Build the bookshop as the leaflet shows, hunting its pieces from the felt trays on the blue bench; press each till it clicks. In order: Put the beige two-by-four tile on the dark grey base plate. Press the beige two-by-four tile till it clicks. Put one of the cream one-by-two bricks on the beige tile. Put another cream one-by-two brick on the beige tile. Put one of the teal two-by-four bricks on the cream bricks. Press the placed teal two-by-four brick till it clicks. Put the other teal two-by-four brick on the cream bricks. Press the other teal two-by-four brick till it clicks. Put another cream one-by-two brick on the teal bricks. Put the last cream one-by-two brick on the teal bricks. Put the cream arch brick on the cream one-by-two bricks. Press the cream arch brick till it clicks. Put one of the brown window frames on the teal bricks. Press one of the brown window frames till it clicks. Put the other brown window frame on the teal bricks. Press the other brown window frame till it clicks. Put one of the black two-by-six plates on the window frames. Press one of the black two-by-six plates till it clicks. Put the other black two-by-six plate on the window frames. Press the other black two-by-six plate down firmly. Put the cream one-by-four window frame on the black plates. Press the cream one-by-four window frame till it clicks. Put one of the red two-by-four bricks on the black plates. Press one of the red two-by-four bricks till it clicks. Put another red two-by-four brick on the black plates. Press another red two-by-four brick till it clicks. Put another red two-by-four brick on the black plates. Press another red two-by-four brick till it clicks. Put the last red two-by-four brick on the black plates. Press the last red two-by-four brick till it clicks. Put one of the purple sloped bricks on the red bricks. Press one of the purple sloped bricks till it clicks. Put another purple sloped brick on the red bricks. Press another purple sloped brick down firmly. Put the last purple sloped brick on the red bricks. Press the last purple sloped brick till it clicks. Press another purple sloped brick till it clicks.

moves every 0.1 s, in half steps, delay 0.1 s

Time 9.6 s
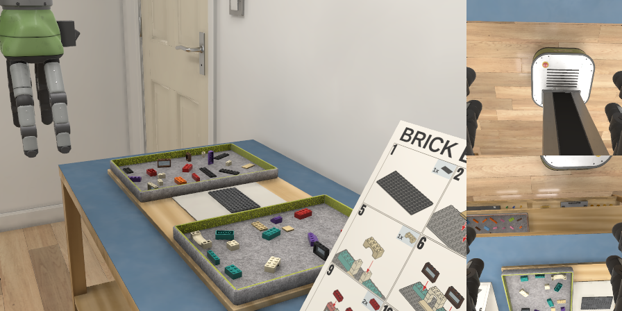C518 R440545410500600500455500589126t518426647i518574647m482574647r482426647e375510380 L408554491500600500545500411126t518574647i518426647m482426647r482574647e337513471

R498500499 L498500499
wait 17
R504498495499498497500 L500498506503500499500t500499500i500501500m500501500r500499500
R529500476487488489500t500506500i500494500m500494500r500506500 L509496538518502497500t500494500i500506500m500506500r500494500
R557500453473478479500t500512500i500489500m500489500r500511500 L520494576533504494500t500488500i500512500m500512500r500488500
R577494436464470474500i500489500m500489500r500511500e524526512 L527488601544504493500t500488500i500512500m500512500r500488500e510508503
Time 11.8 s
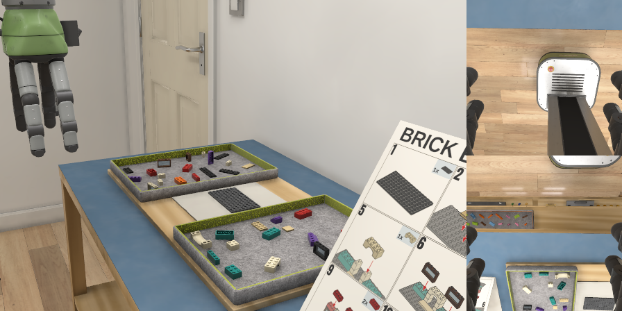C518 R443545407505600494451507587125t518429647i518570647m482570647r482430647e375510380 L409553496501600508544506410125t518570647i518430647m482430647r482570647e337514471

R587486431458466472500t500509499i500489499m500489499r500511499 L531478613549504490500t500491500i500511500m500511500r500489500
R594472429453464470500t500506500i500489500m500489500r500511500 L534464618554506490500t500494500i500511500m500511500r500489500
R598460428447462469500t500505500i500489500m500489500r500511500 L537450621558506489500t500495500i500511500m500511500r500489500
R604446430443460467500t500506500i500488500m500488500r500512500 L539436623562508488500t500495500i500511500m500511500r500489500
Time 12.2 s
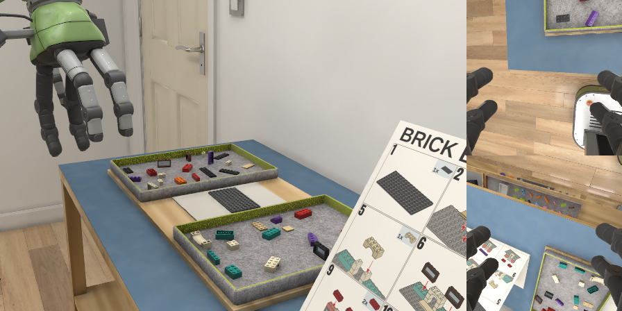C518 R462541393527591470437541566099t518441647i518556647m482556647r482444647e380515382 L416548520508591540542533416098t518558647i518444647m482444647r482556647e341516473

R607432435439460468500t500507500i500489499m500489499r500511499 L539422621565510487500t500494500i500511498m500511498r500489498
R606414443434460469500t500508500i500489494m500489494r500511494 L541404616567510488500t500492500i500511494m500511494r500489494
R606400452428460469500t500508500i500488488m500488488r500512488 L543390608571512487500t500492500i500512489m500512489r500488489
R601384465424460470500t500508498i500487485m500487485r500513485 L547376597573514487500t500491498i500513486m500513486r500487486
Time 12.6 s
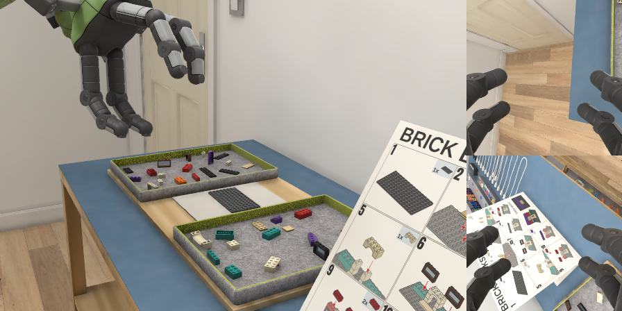C518 R485526379555565448436573522076t518450647i518542644m482542644r482458644e386519385 L425531545518565574542563435075t518550647i518459643m482459643r482541643e346519474

R596374480419460470500t500509495i500489489m500489489r500511489 L547366584573516487500t500491494i500511489m500511489r500489489
R587364498414462473500t500509491i500491494m500491494r500509494 L547356565574518490500t500491491i500509494m500509494r500490494
R579360515412464474500t500510488i500497498m500497498r500503498e517500505 L548352547576522492500t500491488i500502498m500502498r500498498
R569356534407466475500t500511489i500496500m500496500r500504500 L550352526577524495500t500489489i500504499m500504499r500497499
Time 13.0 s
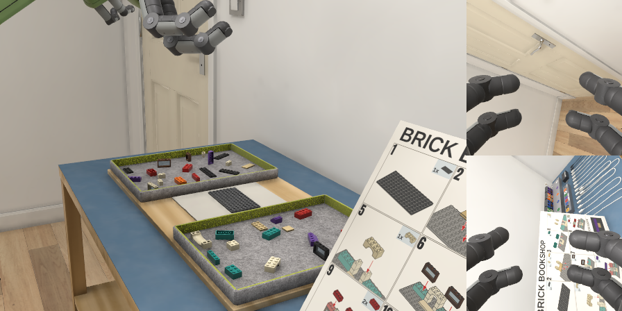C518 R505499376578520441451579462051t518461640i518528631m482528631r482472631e391521387 L435503562530520593541585468050t518538640i518472631m482472631r482528631e351522477

R557358552403468474500t500510492i500498500m500498500r500502500 L552356508576526497500t500490493m500502500
R544368573401472475500t500507497i500499500m500499500r500501500 L555366484575530503500t500493497i500501500m500501500r500499500
R534380591398474476500t500501501i500492497m500492497r500508497 L559376466573532506500t500500502i500508497m500508497r500491497
R523396606396476478500t500502500i500499500m500499500r500501500 L561394448572534512500t500498499i500501500m500501500r500499500
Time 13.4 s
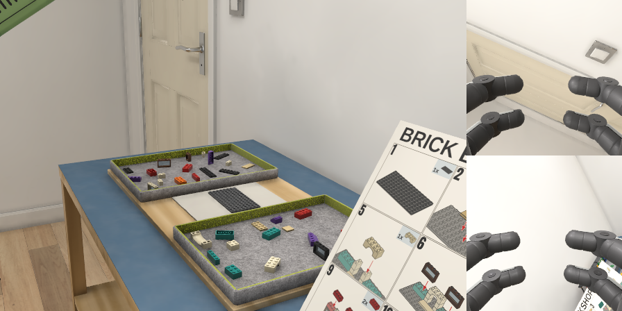C518 R517471388588473461474541413037t518473631i518526631m482526631r482474631e396521388 L447473562547474584538592507037t518527631i518474630m482474631r482526630e355523479

R515416618394478477500 L563416434570534518500t500498499
R505444630392480476500 L565442422568536524500
R499468636391480478500 L566466416564538529500i500498501
R492496638391480478500i500501500m500501500r500499500 L565494414561538534500e494458506
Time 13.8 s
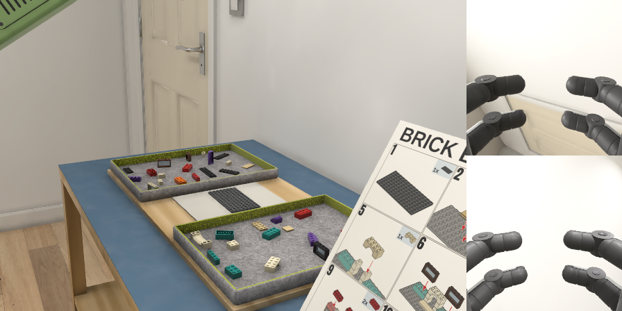C518 R520455414584447504488473404035t518474631i518525630m482525630r482475630e400521389 L461457548569449552532585541034t518526631i518476630m482475631r482525630e357523482

R486522636391480478500 L562518410559538540500e492448504
R481550628393480479500 L554546414555536545500
R478572617393480479500e522502503 L548572421551534552500e497474503
R474596601395478480500 L536596432545532556500
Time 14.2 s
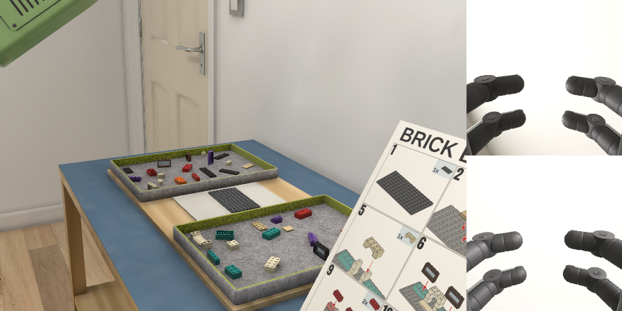C518 R517461442574457552489417446035t518474631i518525630m482525630r482475630e405523390 L475463530590459513523572566034t518525631i518475631m482475631r482525630e356514483

R470610587395474480500 L525610441542532559500
R465626564399472483500 L509624452540530561500e509490511
R461632544400470483500 L495630463538526565500e511498512
R459640523404468484500e512496502 L479634474536522566500e508492509
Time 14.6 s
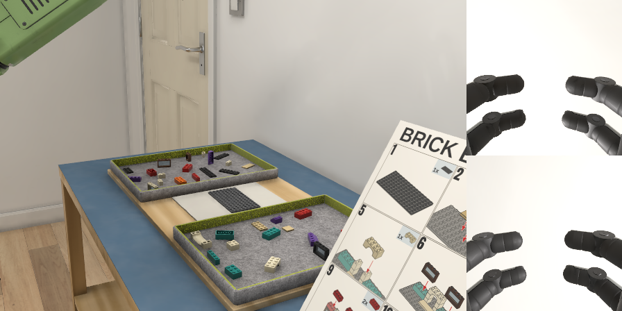C518 R511485459559496581480403510035t518474631i518525630m482525630r482475630e407523390 L479487518599498487512557581034t518525631i518475631m482475631r482525630e356511484

R456636505408466486500e512496502 L465630485532520565500e508490509
R453632483411464489500e510498503 L449628494530518564500e508494509
R452626466414464492500 L438620504528516563500
R454614452418462493500 L427610511529514562500
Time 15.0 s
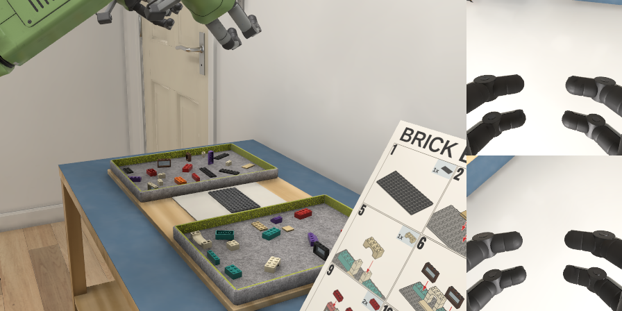C518 R502514459542543580462428559035t518474631i518525630m482525630r482475630e409522391 L471515516587544480501540592035t518525631i518475631m482475631r482525630e357511485

R455602442424462495500 L421600517527514561500e508496507
R456588434428462496500e507496504 L417586522526512558500e510498507
R458576428432464497500 L416572528524510556500e509496505
R463560425437464499500 L415558530525508552500e508498502
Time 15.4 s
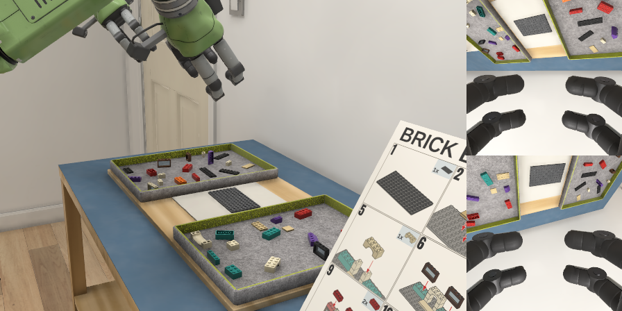C518 R493536446527578557442466574035t518474631i518525630m482525630r482475630e410521391 L455536520560578485496522598035t518525631i518475631m482475631r482525630e358510486

R468550423441466500500e503492503 L417548530525506548500e506500502
R472538424445468501500 L421538530522506543500
R475528433453472502500 L430526528520506538500
R484514459470482503500 L457512518513504525500
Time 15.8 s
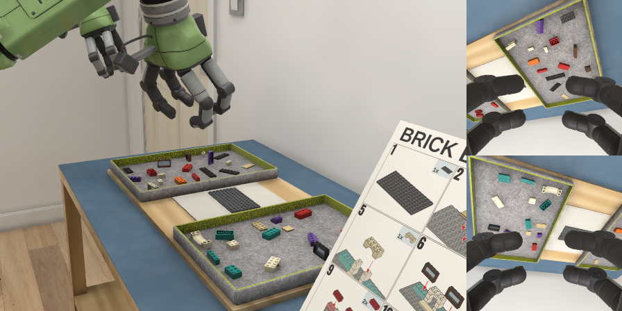C518 R487546430517595527425495566035t518474631i518525630m482525630r482475630e410520392 L438546527532595497496504600035t518525631i518475631m482475631r482525630e358510486

R492504485
R499498497 L499498497
R498500499500500500500
hold
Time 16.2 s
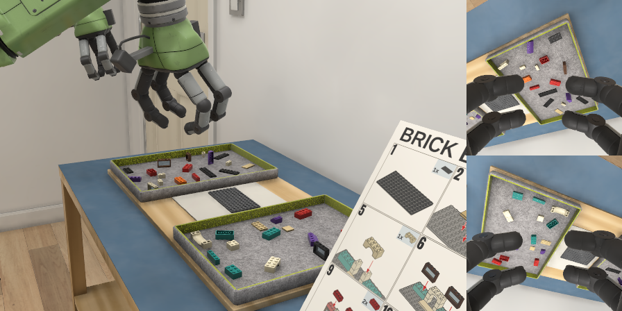C518 R485547426515597519422500562035t518474631i518525630m482525630r482475630e410519392 L434547529524597500497500600035t518525631i518475631m482475631r482525630e358509486

L498498499
hold
hold
hold
R496498499 L497498497
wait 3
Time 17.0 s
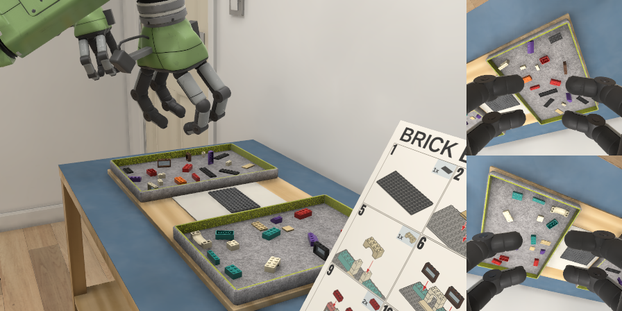C518 R485547426515597519422500562035t518474631i518525630m482525630r482475630e409519392 L434547528524597500497500600035t518525631i518475631m482475631r482525630e358509486

B503500500
B511498500
B523496501
B535494501
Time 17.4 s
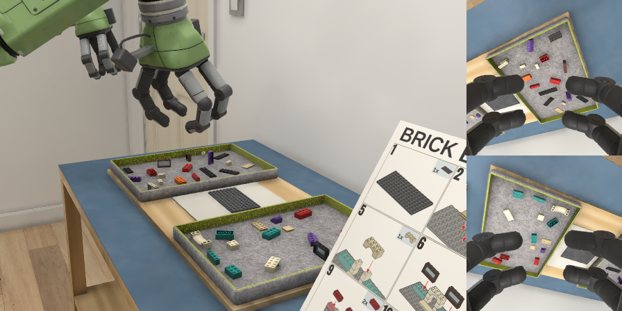C518 R486546426515597519422500562035t518474631i518525630m482525630r482475630e411519393 L435547529525597501497500600035t518525631i518475631m482475631r482525630e359509486

L510504503 B545493501
B550493501
B551493501
B547493501
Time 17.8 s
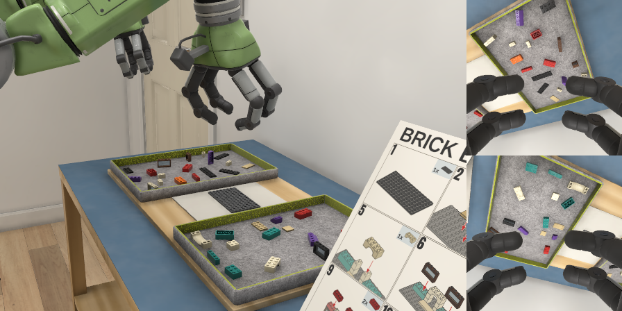C518 R505547433515597519421500562035t518474631i518525630m482525630r482475630e427519398 L453547535524597501497500600035t518525631i518475631m482475631r482525630e375509491

L492496498 B541493501
B531495501
B519497501
hold
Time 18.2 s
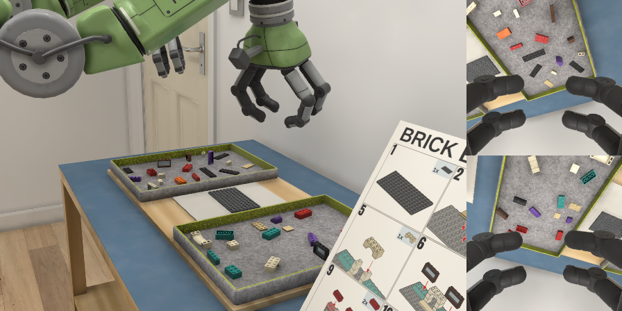C518 R521548438515597519421500562035t518474631i518525630m482525630r482475630e443519403 L469547541524597501497500600035t518525631i518475631m482475631r482525630e391509496

hold
hold
hold
hold
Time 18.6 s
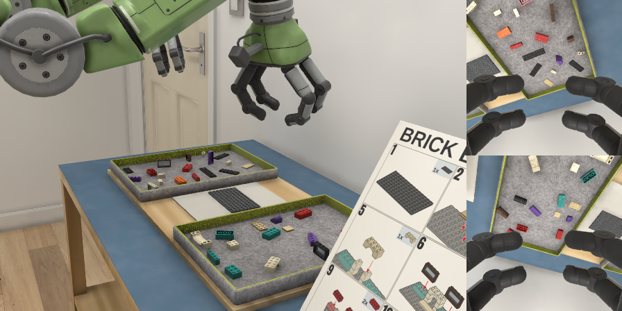C518 R520547438515597519421500562035t518474631i518525630m482525630r482475630e445519404 L468547540525597501497500600035t518525631i518475631m482475631r482525630e393509497

hold
hold
hold
hold
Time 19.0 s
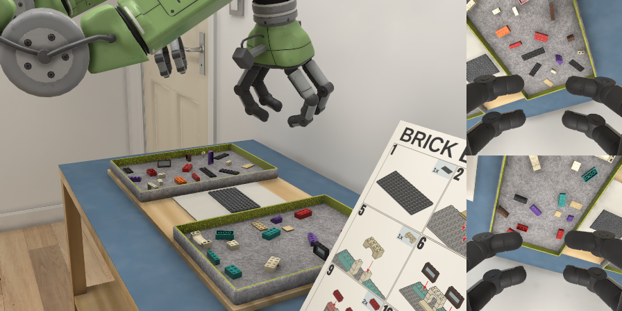C518 R521547439515597519421500561035t518474631i518525630m482525630r482475630e445519404 L469548541524597500497500600035t518525631i518475631m482475631r482525630e393509497

hold
E509498
E526495
E539492
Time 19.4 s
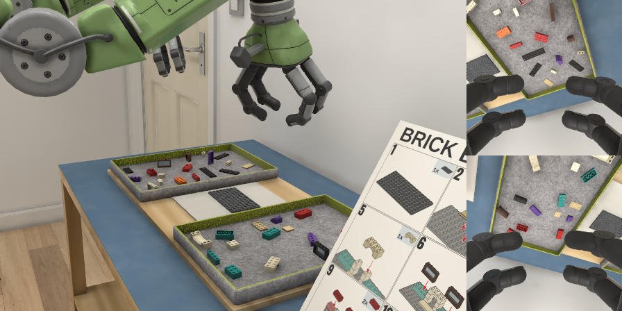C518 R520547438515597519421500562035t518474631i518525630m482525630r482475630e445519404 L468547541525597501497500600035t518525631i518475631m482475631r482525630e393509497

E538492
hold
hold
hold
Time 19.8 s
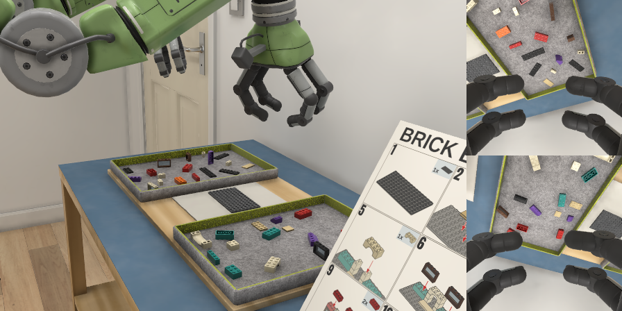C518 R521547438515597519421500562035t518474631i518525630m482525630r482475630e445519404 L469547541524597501497500600035t518525631i518475631m482475631r482525630e393509497

hold
hold
hold
hold
R498502499 L498504499
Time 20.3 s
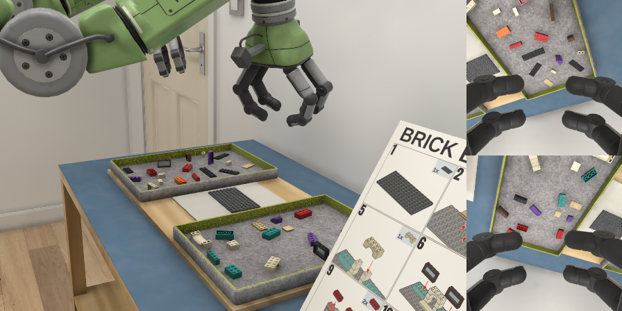C518 R521547438515597519421500562035t518474631i518525630m482525630r482475630e445519404 L469547541524597501497500600035t518525631i518475631m482475631r482525630e393509497

R498514499e502514501 L498514499e502514501
R498528499e502530501 L498528499e502530501
R498542499e502542501 L498542499e502542501
R500550500e500548500 L498552499e500548500
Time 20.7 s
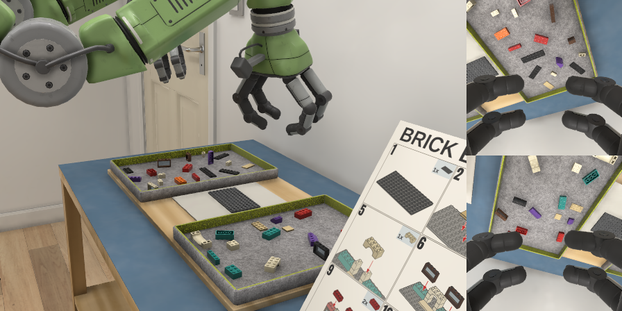C518 R521551438515597519421500562035t518474631i518525630m482525630r482475630e445522404 L469552541524597501497500600035t518525631i518475631m482475631r482525630e393512497

R498552499e500550500 L498552499e500550500
R498550499e500550500 L498548499e502550501
R498546499e502548501 L498546499e502548501
R498546499e502548501 L496548498e502548501
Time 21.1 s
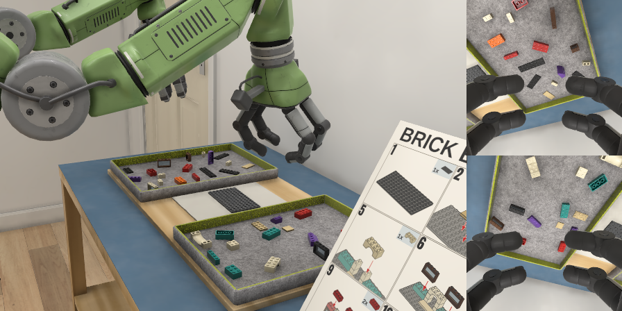C518 R521562438515597519421500562035t518474631i518525630m482525630r482475630e445532404 L469562541525597501497500600035t518525631i518475631m482475631r482525630e393522497

R498546499e502548501 L496548498e502548501
R498544499e502546501 L498544499e502546501
R498544499e502546501 L498544499e502546501
R498544499e502546501 L498542499e502546501
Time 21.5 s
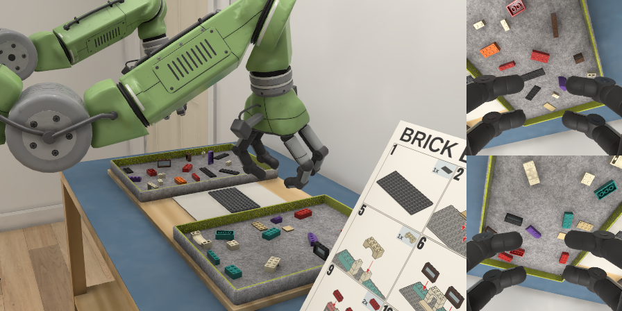C518 R521572438515597519421500562035t518474631i518525630m482525630r482475630e445542404 L469572541524597501497500600035t518525631i518475631m482475631r482525630e393532497

R498540499e502544501 L498538499e504544502
R498526499e504534502 L498526499e504534502
R498510499e505520503 L498512499e504520502
Re502506501 Le502508501
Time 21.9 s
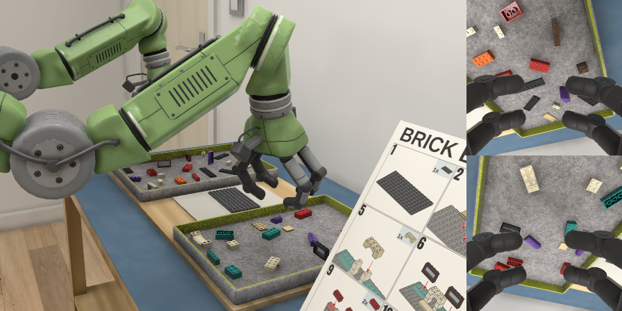C518 R521579438515597519421500561035t518474631i518525630m482525630r482475630e445551404 L469579541524597501497500600035t518525631i518475631m482475631r482525630e393541497

hold
hold
hold
R498500499 L518502500498488504500t500497500i500502500m500502500r500498500
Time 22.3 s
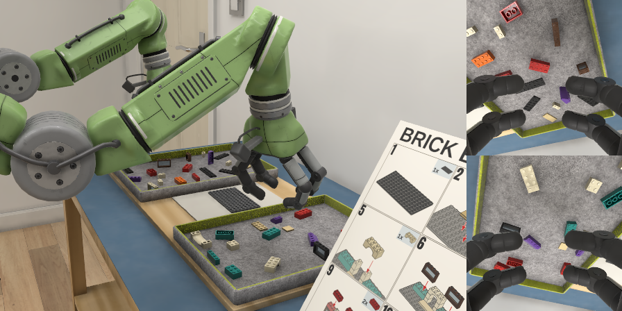C518 R521579438515597519421500561035t518474631i518525630m482525630r482475630e445551404 L469579541525597501497500600035t518525631i518475631m482475631r482525630e393542497

L542506501496474507500t500495500i500505500m500505500r500495500
L572514503494456512500t500495500
L593524503493442514500t500499499i500503499m500503499r500498499
L605536502494434517500t500495497i500509496m500509496r500491496
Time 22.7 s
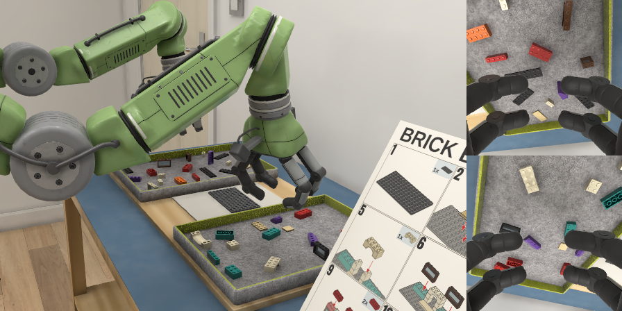C518 R521579438515597519421500562035t518474631i518525630m482525630r482475630e445551404 L479581541518598502475503597026t518521631i518479631m482479631r482521630e401539500

L607546501493432519500t500501500i500501500m500501500r500499500
L600552502492436516500t500498499i500507498m500507498r500494498
L587550502494444512500t500501502i500497502m500496502r500503503
Re502498501 L564542502496458507500e580472523
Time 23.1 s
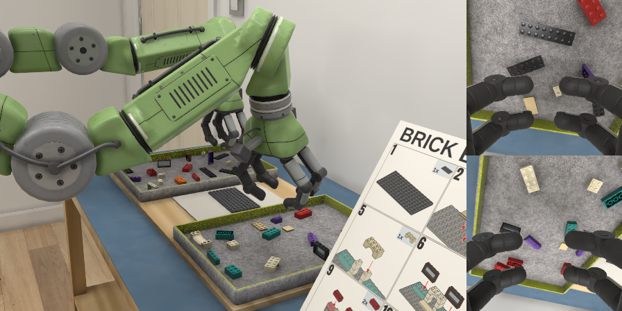C518 R521579438515597519421500562035t518474631i518525630m482525630r482475630e445551404 L499591542503600501434502576020t518520629i518484629m482484629r482517629e425529508

L542528501498472504500m500496502
Re502498501 L518516500500486500500e528500507
Lr500501500e510504503
hold
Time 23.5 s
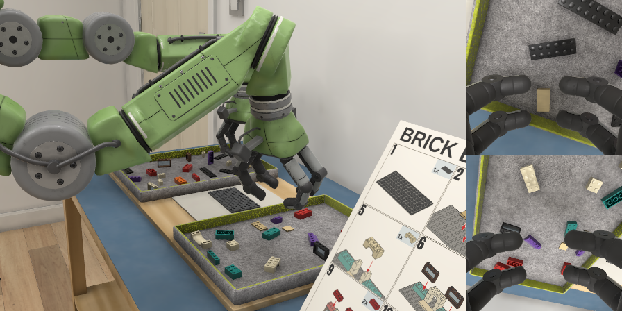C518 R521579438515597519421500562035t518474631i518525630m482525630r482475630e445551404 L507597542500600500422500563023t518520631i518481630m482480631r482520631e437524511

hold
L497516501500500500500
L498532499
L496538498
